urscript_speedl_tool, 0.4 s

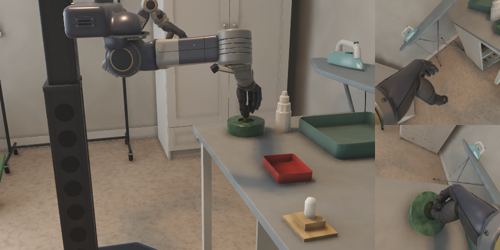R 202 430 1481, 0 100 0, 40 0 92, 15, tips 17 33 124, 22 60 125, 4 65 125, -12 59 122, -28 62 109. L -50 265 1866, 0 100 0, -98 0 -21, 73, tips 15 -3 124, 21 -91 125, 4 -91 125, -12 -92 122, -28 -93 108. Base. Camera 1312, -1 31 95, 100 2 0

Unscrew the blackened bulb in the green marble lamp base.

speedl(in_tool([-0.001, -0.001, -0.003, 0.00, -0.01, -1.35]), a=5) # right
rq_move(254) # right
set_thumb([-0.002, 0.000, 0.000]) # right
set_index([0.000, 0.000, 0.000]) # right
set_middle([0.000, -0.003, 0.000]) # right
set_ring([0.000, 0.000, 0.000]) # right
set_little([0.000, 0.000, 0.000]) # right
speedl(in_tool([0.000, 0.000, 0.000, 0.00, 0.00, 0.00]), a=5) # left
rq_move(59) # left
set_thumb([0.000, 0.000, 0.000]) # left
set_index([0.000, 0.000, 0.000]) # left
set_middle([0.000, 0.000, 0.000]) # left
set_ring([0.000, 0.000, 0.000]) # left
set_little([0.000, 0.000, 0.000]) # left
set_base([0.000, 0.000, 0.000])
